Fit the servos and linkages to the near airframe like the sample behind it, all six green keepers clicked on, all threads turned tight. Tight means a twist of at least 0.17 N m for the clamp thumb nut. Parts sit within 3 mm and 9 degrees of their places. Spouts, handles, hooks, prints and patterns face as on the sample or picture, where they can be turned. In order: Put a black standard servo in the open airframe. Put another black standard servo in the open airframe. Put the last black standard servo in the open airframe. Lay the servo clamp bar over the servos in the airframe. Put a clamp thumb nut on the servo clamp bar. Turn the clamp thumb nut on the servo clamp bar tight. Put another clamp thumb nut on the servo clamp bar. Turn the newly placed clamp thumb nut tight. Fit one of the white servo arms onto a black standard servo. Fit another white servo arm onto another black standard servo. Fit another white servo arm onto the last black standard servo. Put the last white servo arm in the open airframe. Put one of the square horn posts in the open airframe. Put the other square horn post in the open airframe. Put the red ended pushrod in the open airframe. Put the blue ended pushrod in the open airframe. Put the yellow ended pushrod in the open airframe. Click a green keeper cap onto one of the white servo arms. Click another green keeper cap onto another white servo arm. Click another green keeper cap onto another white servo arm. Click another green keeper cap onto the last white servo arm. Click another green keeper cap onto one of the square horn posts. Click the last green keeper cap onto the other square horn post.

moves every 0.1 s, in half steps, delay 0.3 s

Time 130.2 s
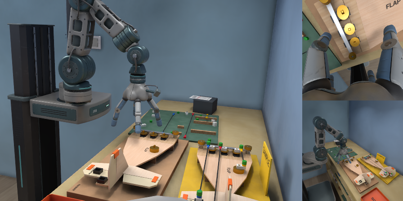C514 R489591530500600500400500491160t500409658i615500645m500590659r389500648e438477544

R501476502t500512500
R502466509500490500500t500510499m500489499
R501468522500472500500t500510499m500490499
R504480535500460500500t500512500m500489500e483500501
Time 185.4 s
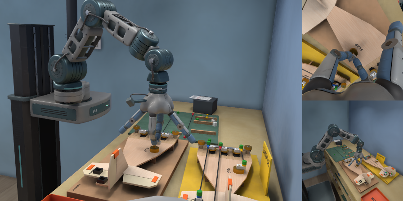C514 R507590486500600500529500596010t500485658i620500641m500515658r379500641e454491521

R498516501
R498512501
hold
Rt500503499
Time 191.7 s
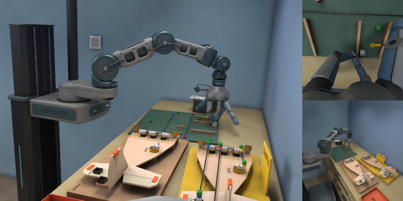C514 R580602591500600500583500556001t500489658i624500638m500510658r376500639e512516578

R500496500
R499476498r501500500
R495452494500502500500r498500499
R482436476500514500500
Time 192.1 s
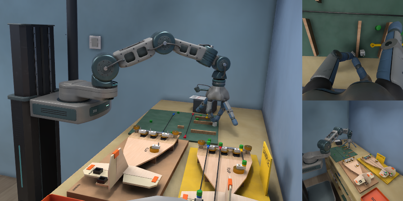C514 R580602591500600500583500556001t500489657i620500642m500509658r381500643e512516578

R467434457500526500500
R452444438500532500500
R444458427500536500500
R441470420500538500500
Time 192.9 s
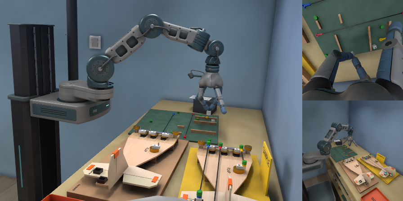C514 R567584574501600500596499529001t500489657i620500642m500509658r381500643e497498566

R435492416500538500500
R434492414501538502500
R435492416501538502500
R437494415500538500500
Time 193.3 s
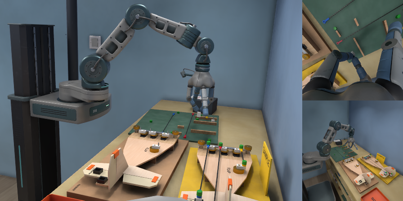C514 R553582556501600500600499500001t500489657i620500642m500509658r381500643e485491555

R434492414500538500500
R435492416501538502500
R437494415501538502500
R437494415500538500500
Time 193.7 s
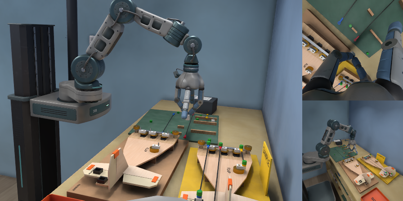C514 R538580538501600500596499471001t500489657i620500642m500509658r381500643e472486546

R435492416500540500500
R435492416500540500500
R435492416500538500500
R435494416501538502500
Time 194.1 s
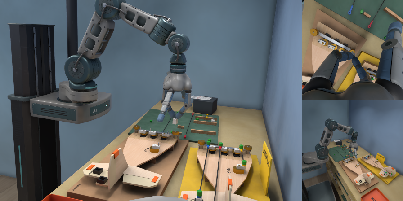C514 R524579520502600500584499445001t500489657i620500642m500509658r381500643e461483539

R435494416500538503500
R437494415498538501500
R437492415500538500500e466506468
R435492416500538500500
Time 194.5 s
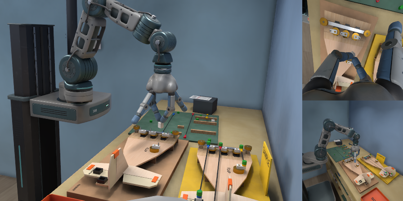C514 R510577501502600501564499423001t500489657i620500642m500509658r381500643e452481533

R435492416500538500500
R438492416500538500500
R435494416500538500500
R434496414500538500500
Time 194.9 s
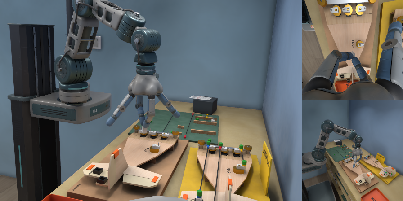C514 R495575483502600500539500408001t500489657i620500642m500509658r381500643e445482527

R435500416500538500500
R439508418500538500500
R441518424500536500500
R451532437498532501500
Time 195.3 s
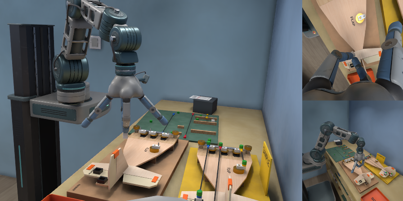C514 R481574465502600500511500401001t500489657i620500642m500509658r381500643e440484519

R465546454498526501500
R482552473497514500500
R493546490
R499528498500500500500
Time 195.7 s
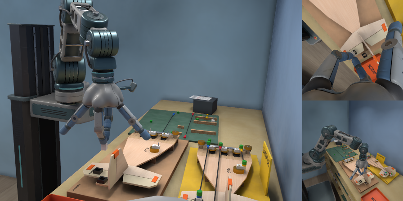C514 R469578449502600501484501401001t500489657i620500642m500509658r381500643e437489509

hold
hold
hold
R506502501500504507500
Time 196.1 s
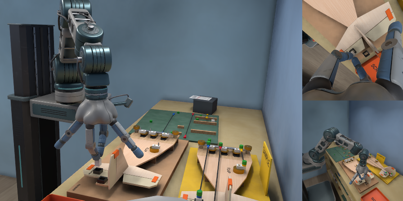C514 R466587445502600500478501402001t500489657i620500642m500509658r381500643e438492505

R510504500501506514500
R510506500
R503506500
R497508500498502501500
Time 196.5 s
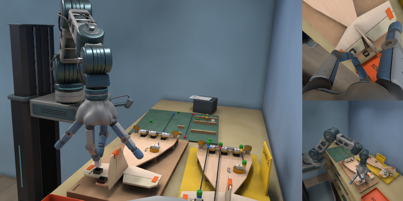C514 R466587445500600500477500403001t500489657i620500642m500509658r381500643e439493505

R500510500
R503508500500500500500
hold
hold
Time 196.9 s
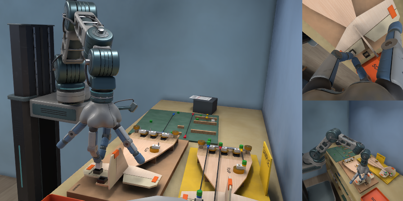C514 R467589445495600501475499403001t500489657i620500642m500509658r381500643e442494504

hold
R501506502
R500512500
R500516500
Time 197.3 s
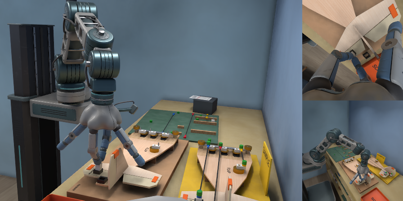C514 R467590445495600501475499403001t500489657i620500642m500509658r381500643e442495504

R501514502
R500516503
R500520503
R498522504e495510491
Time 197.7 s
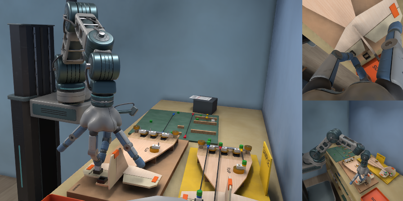C514 R467592445495600500475499403000t500490656i620500642m500507657r381500643e443495503

R498522504
R498526504
R498530504
R498530504
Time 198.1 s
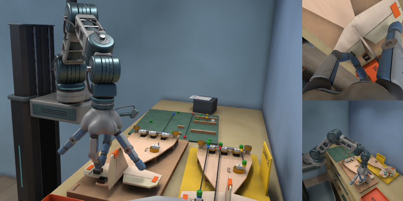C514 R468593444495600500475499403000t500491656i620500642m500507656r381500643e443496502

hold
R498530504
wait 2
R498522504
R498514504
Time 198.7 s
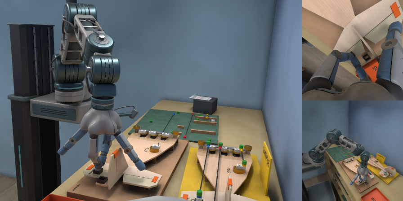C514 R468593444496600499475498403000t500491656i620500642m500507656r381500643e442496502

R498508504
R498502504t500500501
R498500504t500499501i501500499m500501500r499500499
Rt500496501i503500497m500505500r497500497
Rt500494501i504500496m500507501r495500496
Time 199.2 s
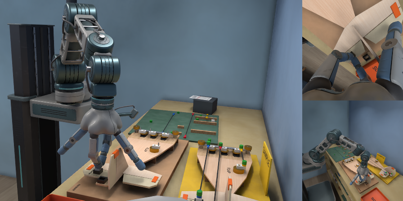C514 R468593445496600500475499403000t500491656i620500642m500508656r381500643e442496502

Rm500507501
Rm500506501
R500496500t500498500
R501478502
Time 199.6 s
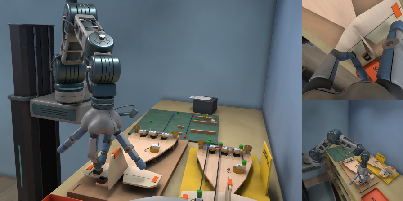C514 R467593445495600501475499403007t500486657i623500639m500512657r378500640e442496503

R506460508
R523458530500498500500
R540466555m500499500
R555480574500498500500
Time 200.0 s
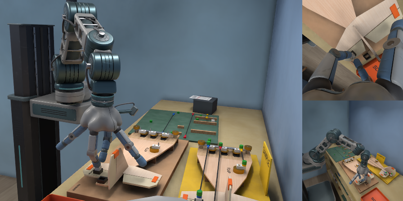C514 R467590445495600501475499403014t500484657i624500638m500517658r376500638e442495503

R559492583500498500500
R561500586502496499500
R561502586
R561502586502498499500
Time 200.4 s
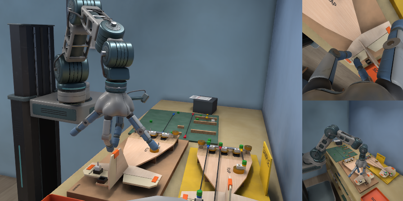C514 R477584458496600500476499403014t500483657i624500638m500516658r376500638e444489512

R561502589500496500500e519488538
R563502588
R559502586502498499500
R561504586502496499500
